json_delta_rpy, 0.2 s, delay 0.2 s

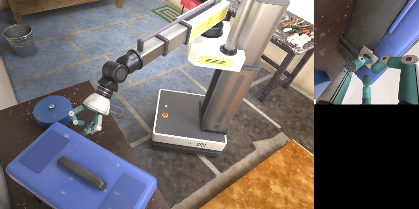R 516 757 134, 31 77 -56, 22 52 83, 10, tips 0 1 146, 16 9 109, -16 9 108. Camera 264 1164 823, 1 -65 -76, -99 -12 9

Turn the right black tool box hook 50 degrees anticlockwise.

{"arm": {"position": {"x": -3.6, "y": 0.5, "z": -1.7}, "rotation": {"roll": -0.5, "pitch": 0.2, "yaw": 0.2}}}
